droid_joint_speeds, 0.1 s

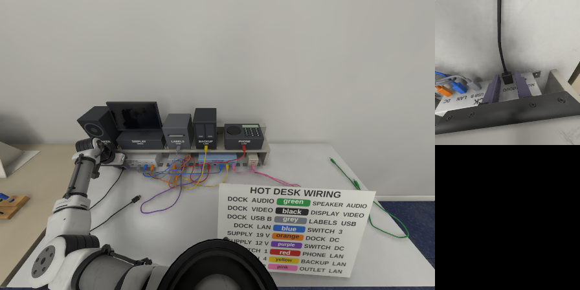R joints -83 73 74 69 -74 -79 18, 722 483 30, 33 1 -95, 0 100 1, 31. Torso joints 624. Base. Head 0 43. Camera 253 0 620, 73 0 -68, 0 -100 0

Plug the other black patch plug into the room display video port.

[-0.08, 0.14, -0.13, 0.17, -0.09, -0.23, -0.04, 0.72, -0.001, 0.000, 0.000, 0.00, 0.00, 0.00]
